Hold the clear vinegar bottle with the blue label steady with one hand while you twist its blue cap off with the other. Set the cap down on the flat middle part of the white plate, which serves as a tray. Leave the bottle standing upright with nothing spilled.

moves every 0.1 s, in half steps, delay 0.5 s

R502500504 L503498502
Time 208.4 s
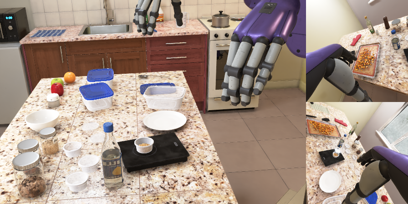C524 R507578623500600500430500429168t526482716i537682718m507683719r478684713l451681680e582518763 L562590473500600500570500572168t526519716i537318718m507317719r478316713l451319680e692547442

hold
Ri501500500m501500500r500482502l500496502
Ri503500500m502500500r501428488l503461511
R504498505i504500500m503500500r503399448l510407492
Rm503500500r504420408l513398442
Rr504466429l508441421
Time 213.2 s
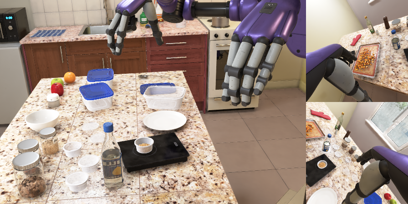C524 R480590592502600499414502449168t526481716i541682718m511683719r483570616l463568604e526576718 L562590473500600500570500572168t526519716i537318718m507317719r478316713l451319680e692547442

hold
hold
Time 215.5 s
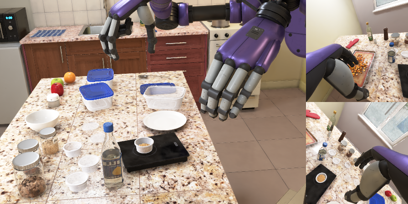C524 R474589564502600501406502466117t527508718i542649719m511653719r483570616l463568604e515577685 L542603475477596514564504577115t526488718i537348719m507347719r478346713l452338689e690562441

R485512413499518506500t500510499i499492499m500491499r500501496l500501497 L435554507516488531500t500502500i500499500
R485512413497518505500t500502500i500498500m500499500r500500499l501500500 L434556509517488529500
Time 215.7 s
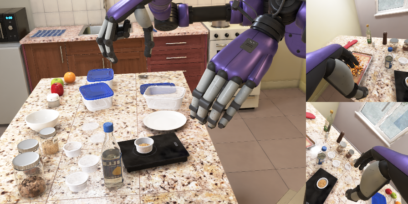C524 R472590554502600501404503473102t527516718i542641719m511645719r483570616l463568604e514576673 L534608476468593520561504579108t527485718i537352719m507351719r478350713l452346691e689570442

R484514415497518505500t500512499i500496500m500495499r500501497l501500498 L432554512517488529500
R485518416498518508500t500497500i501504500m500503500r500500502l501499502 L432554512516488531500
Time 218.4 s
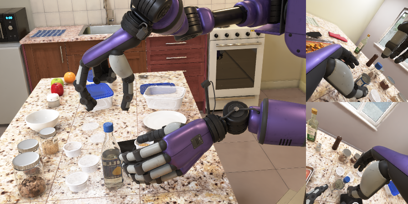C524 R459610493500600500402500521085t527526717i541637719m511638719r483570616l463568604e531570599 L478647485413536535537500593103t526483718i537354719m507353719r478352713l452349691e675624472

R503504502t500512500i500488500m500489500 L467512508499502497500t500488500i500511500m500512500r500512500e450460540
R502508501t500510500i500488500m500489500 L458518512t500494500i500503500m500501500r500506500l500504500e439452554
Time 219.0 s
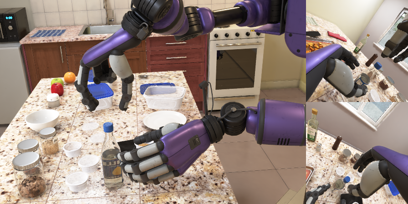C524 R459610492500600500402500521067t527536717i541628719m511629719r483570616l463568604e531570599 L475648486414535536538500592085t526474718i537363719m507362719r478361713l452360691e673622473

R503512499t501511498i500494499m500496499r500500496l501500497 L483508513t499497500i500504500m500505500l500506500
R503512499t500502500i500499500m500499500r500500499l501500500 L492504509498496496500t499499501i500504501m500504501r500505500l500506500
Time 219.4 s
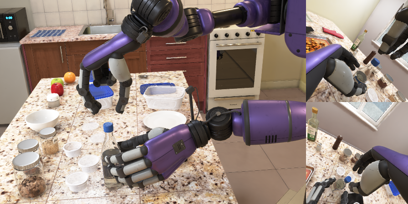C524 R459612492500600500402500521052t526543717i541619719m511622719r483570616l463568604e531571599 L464653488415536539541499591077t527470718i536367719m507366719r478365713l452362691e663614483

R503510499499502502500 Lt500501500m500505500r500505500l500505500
R504510500 Lt501493499i500506499m500502499r500506500l500505500
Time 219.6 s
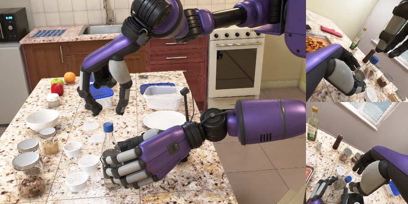C524 R458614492500600500402500521049t526544717i541618719m511620719r483571615l463568604e531572599 L461655490415536539541499591067t527464717i536371719m507370719r478368713l452364691e659612489

R502510501i500501500 Lt502480496i500513498m500504498
R502508501 Lt502469493i500517497m500507497
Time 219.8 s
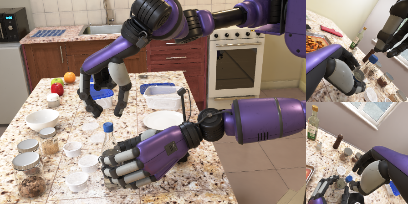C524 R458615492500600501402500521042t527549717i541616719m511618718r483570614l463568603e532573599 L459655490415537538541499591064t526463718i536374720m507373720r478371713l452368691e657611493

R502506501 L507500504t502469493i500516497m500508498
R504506500 L508502502i499518497m500509498r500505499l500501500
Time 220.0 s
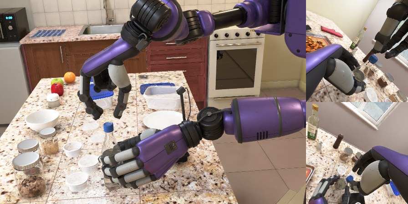C524 R458617491500600501402500521042t526549717i541617719m511618719r483570614l463568603e532574599 L459655490415538537540499592062t526463718i536373720m507375720r478375713l452373691e657610493

L510504503i499518496
R503502502 L508506502500500500500
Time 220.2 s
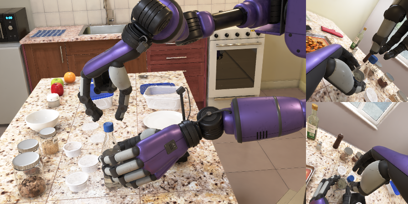C524 R458618491500600500402500522046t526546717i541618720m511619719r483570615l463568604e532575599 L459655490415538537540500592060t526462718i536375719m507375719r478378713l452375691e656610494

L508506502t502470493
hold
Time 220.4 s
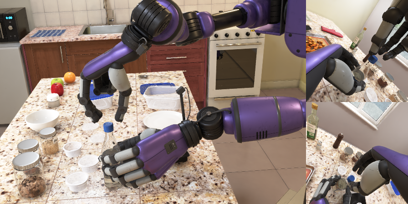C524 R458619491500600500402500522047t526546717i541618720m511619719r483570615l463568604e532575599 L459655491415538537540500592058t526460717i537376719m507375719r478379713l452376691e656610494

hold
hold
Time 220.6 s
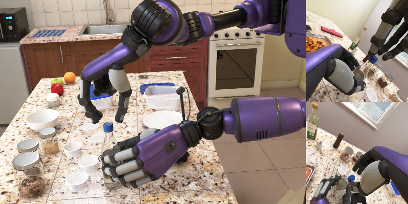C524 R458620491500600500402500522047t526546717i541618720m511619719r483570615l463568604e532576599 L459655491415538537540500592058t526460717i537376720m507375719r478380713l452377691e656610494

hold
hold
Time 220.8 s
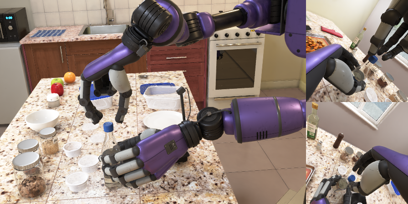C524 R458620491500600500402500522047t526546717i541618720m511619719r483570615l463568604e532576599 L459655491415538537540500592058t527460717i537376719m507376719r478381713l452377691e656611494

R502500501
hold
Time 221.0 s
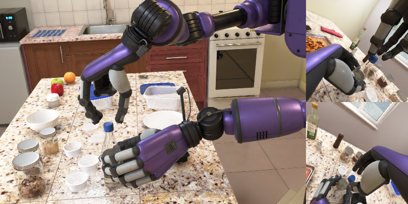C524 R458620491500600500402500522047t526546717i541618720m511619719r483570615l463568604e532576599 L459655491415537537540500592058t527460717i537376719m507376719r478381713l452377691e657611494

R502500501
hold
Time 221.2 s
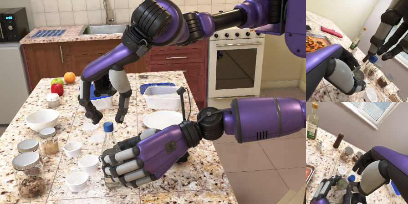C524 R458620491500600500402500522047t526546717i541618720m511619719r483570615l463568604e532576599 L459655491415537537540500592058t528460717i537376719m507376719r478381713l452377691e657611494

hold
R504502500t501502500i500498500m500499500 Lt499469493
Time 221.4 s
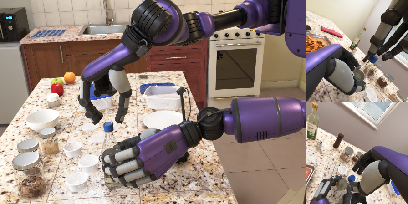C524 R458620491500600500402500522047t526546717i541618720m511619719r483570615l463568604e532576599 L459655491415537537540500592058t528460717i537376719m507376719r478381713l452377691e657611494

R504508500498498499500t501509499i500495499m500496499r500500497l501500497
R504514500t500503500i500498500m500498500r499500500l501500500e517498473
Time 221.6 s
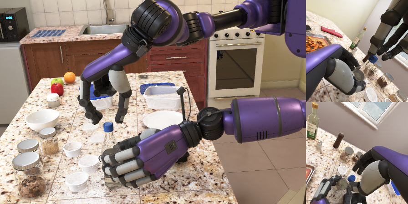C524 R458620491500600500402500522047t526546718i541618720m511619719r483570615l463568604e532576599 L459655491415537537540500592058t528460717i537376719m507376719r478381713l452377691e657611494

R503516502t501509498i500495499m500495499r500501497l500501497e517496473
R502514501t500502500i500496500m500496500r500500502l500500501
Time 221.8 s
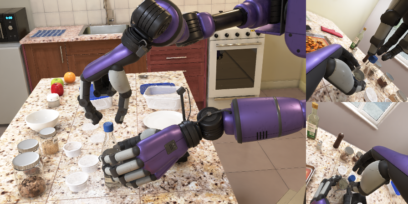C524 R458620491500600500402500522047t526546718i541618720m511619719r483570615l463568604e532576599 L459655491415537537540500592058t528460717i537376719m507376719r478381713l452377691e657611494

R502514501m500496501
R502510501i500497501m500497501
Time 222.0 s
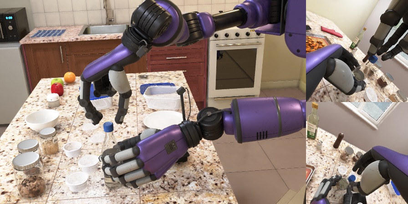C524 R458621491500600500402500522045t526547717i541617720m511618719r483570615l463568604e532576599 L459655491415537537540500592058t527460718i537376719m507376719r478381713l452377691e656611494

R503506502t499501501i500496500m500495500
Rt499502501i500495500m500494500
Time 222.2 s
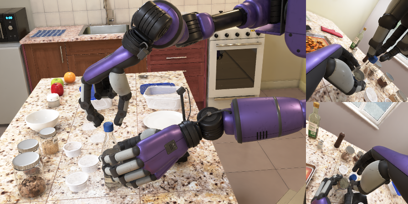C524 R458623491500600500402500521038t527551717i541615719m511616719r482570614l463568603e532577599 L459655491415537537540500592058t527461718i537376719m507376719r478381713l452377691e656611494

R503500502500498500500t500503500i500495500m500495500
Rt500505500i500495500m500501500
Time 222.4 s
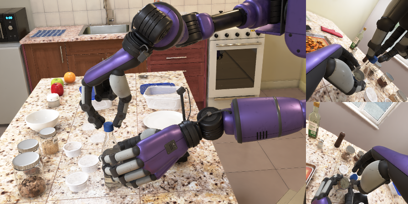C524 R458624491500600500402500521032t527554717i541612719m511613719r483570615l463569603e531577600 L459655491415537537540500592058t527461718i537376719m507376719r478381713l452377691e656611494

R502500501t500501500i500499500
Rt501511497i499495498m500493497r500500497l501500498
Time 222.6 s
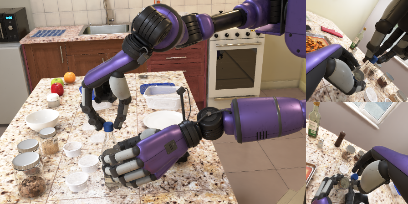C524 R458626491500600500402500521031t527553717i541610720m511611719r483570616l463568604e531578600 L459655491415537537540500592058t527461718i537376719m507376719r478381713l452377691e656611494

R503498502498498499500t502521493i498489496m500487495r500500495l501501495
R503498502500494500500r500500495
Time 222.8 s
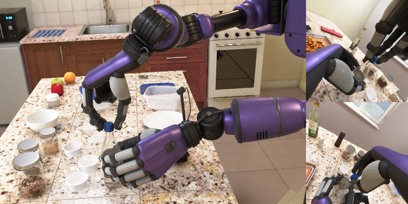C524 R458626491500600500402500521026t526555718i541607719m511607720r483570616l463568604e531578600 L459655491415537537540500592058t527461718i537376719m507376719r478381713l452377691e657611494

R502498504500490500500t502520494i498489497r500500495l501501496
R503496502500484500500t502523493i498488496m499488496r500501495l501501496
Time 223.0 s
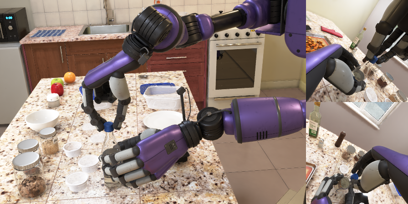C524 R458626491500600500402500520024t526556718i542605720m511608720r483570616l463568604e531578600 L459655491415537537540500592058t527461718i537376719m507376719r478381713l452377691e657611494

R503496502498476499500i498487496r500501495l501501496 Lt498469493
R502496501498466499500t500525492m499487495r500501495l500501496
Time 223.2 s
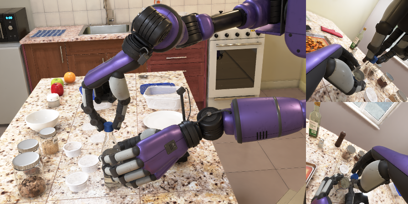C524 R458626491500600500402500520022t526558717i542605719m511606719r483570614l463568602e531578600 L459655491415537537540500592058t527461718i537376719m507376719r478381713l452377691e656611494

R501498503498460499500t499527491i497486495r499501495l500501496
R501496503498454499500t499529490i497485495m500487495r499501495l500501496
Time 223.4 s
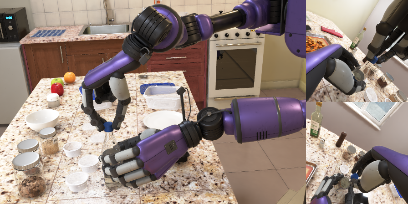C524 R458626491500600500401500517021t527558717i542604719m511606719r483570610l463569599e530579601 L459655491415537537540500592058t527461718i537376719m507376719r478381713l452377691e657611494

R501496503497448498500r499501496l500501497
R502498504498444496500t498529490m500487494r500502497l500502497e487512537
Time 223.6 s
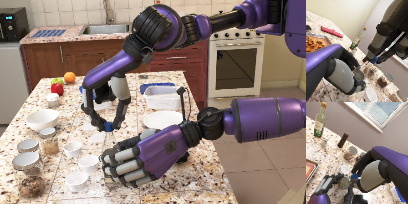C524 R458626491500600500401500510020t528559717i542604719m511605719r483571607l463570596e529580604 L459655491415537537540500592058t527461718i537376719m507376719r478381713l452377691e657611494

R501496505497442498500
R501496503495440497500r499503499
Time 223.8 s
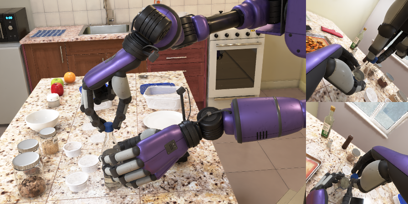C524 R458626491499600501400499497019t529558717i542604719m510604719r483571604l463571594e527581608 L459655491415537537540500592058t527460718i537376719m507376719r478381713l452377691e656611494

R501496503495440497500
R501498503495442497500
